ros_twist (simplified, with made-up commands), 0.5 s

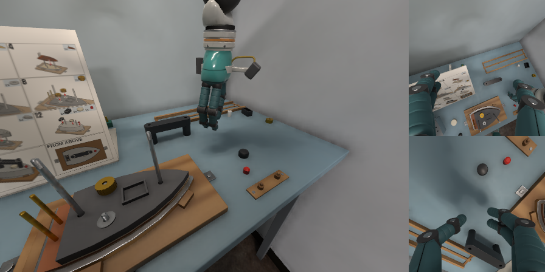R 505 -81 82, 4 1 -100, -86 51 -3, 37, tips 0 -28 146, 12 27 147, -12 26 146. L 539 182 403, 50 -6 -86, -1 -100 6, 126, tips 0 75 145, 12 -74 147, -12 -74 147. Base. Head -8 32. Camera 197 -13 226, 84 -12 -53, -14 -99 0

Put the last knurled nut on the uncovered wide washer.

right_twist: {linear: {x: 0.061, y: -0.127, z: -0.010}, angular: {x: 0.00, y: -0.03, z: -1.02}}
right_gripper: {position: 0.037}
right_thumb: {thumb_x: 0.000, thumb_y: 0.000, thumb_z: 0.000}
right_index: {index_x: 0.000, index_y: 0.000, index_z: 0.000}
right_middle: {middle_x: 0.000, middle_y: 0.000, middle_z: 0.000}
left_twist: {linear: {x: 0.000, y: 0.000, z: 0.000}, angular: {x: 0.00, y: 0.00, z: 0.00}}
left_gripper: {position: 0.126}
left_thumb: {thumb_x: 0.000, thumb_y: 0.000, thumb_z: 0.000}
left_index: {index_x: 0.000, index_y: 0.000, index_z: 0.000}
left_middle: {middle_x: 0.000, middle_y: 0.000, middle_z: 0.000}
cmd_vel: {linear: {x: 0.000, y: 0.000}, angular: {z: 0.000}}
head: {pan: 0.00, tilt: 0.00}
